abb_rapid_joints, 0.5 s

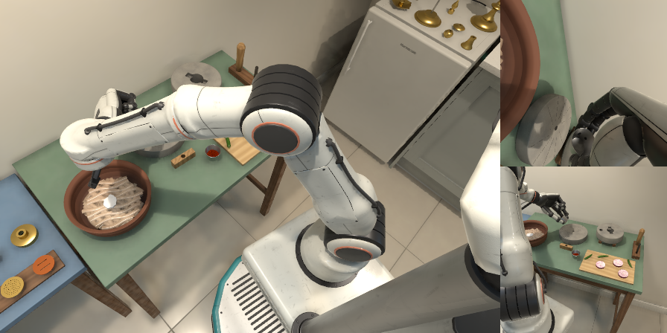R joints -44 30 98 -88 72 30, 624 239 144, 14 -77 -63, 96 25 -9, 34, tips 21 36 176, 34 91 178, 9 91 178, -14 59 84, -30 57 76. Torso joints 525. Base. Camera 8 381 886, 39 -37 -84, -55 -83 11
MoveAbsJ [-43.8,30.3,97.6,-87.9,71.9,30.2], vmax, fine, tool0;
g_MoveTo 34.2;
Set_thumb [20.7,35.7,176.3];
Set_index [33.6,91.0,178.1];
Set_middle [9.1,91.4,177.6];
Set_ring [-14.2,59.4,83.7];
Set_little [-30.4,57.3,76.4];
Set_torso [524.7];
Set_base [0.0,0.0,0.0];

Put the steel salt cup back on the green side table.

MoveAbsJ [-30.3,29.6,95.7,-82.7,64.2,42.4], vmax, fine, tool0;
g_MoveTo 19.3;
Set_thumb [21.8,41.5,175.1];
Set_index [33.4,87.1,177.1];
Set_middle [9.1,90.3,177.1];
Set_ring [-14.1,59.0,83.9];
Set_little [-29.8,57.3,76.4];
Set_base [-0.1,0.1,0.0];
